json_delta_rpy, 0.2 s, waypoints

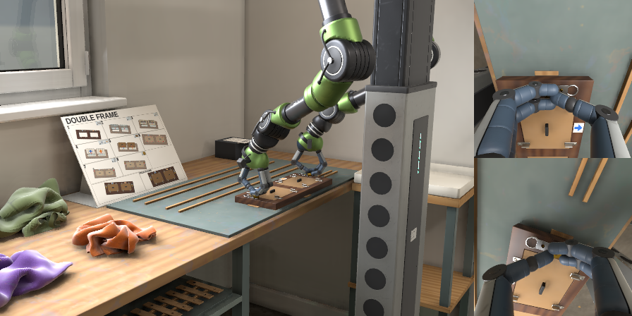R 253 -167 35, 1 0 -100, -90 -43 0, 0, tips 0 -8 126, 12 2 127, -12 16 132. L 254 175 37, 0 1 -100, 100 -9 0, 0, tips 0 5 128, 12 -2 128, -12 -2 128. Base. Camera -673 1575 508, 57 -80 -21, -82 -58 0

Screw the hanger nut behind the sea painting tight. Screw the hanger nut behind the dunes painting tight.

{"right": {"position": {"x": -2.0, "y": -0.6, "z": -1.3}, "rotation": {"roll": 0.0, "pitch": 0.1, "yaw": -0.4}, "thumb": {"thumb_x": 0.0, "thumb_y": 8.2, "thumb_z": -5.7}, "index": {"index_x": 0.0, "index_y": 7.1, "index_z": 4.9}, "middle": {"middle_x": 0.0, "middle_y": -21.0, "middle_z": -15.9}}, "left": {"position": {"x": -1.1, "y": 0.4, "z": -1.3}, "rotation": {"roll": 0.0, "pitch": 0.1, "yaw": 0.1}, "thumb": {"thumb_x": 0.0, "thumb_y": -11.5, "thumb_z": -9.8}, "index": {"index_x": 0.0, "index_y": 8.0, "index_z": -4.0}, "middle": {"middle_x": 0.0, "middle_y": 7.2, "middle_z": -4.7}}, "base": {"forward": 0.2, "left": 0.0, "turn_left": 0.0}}
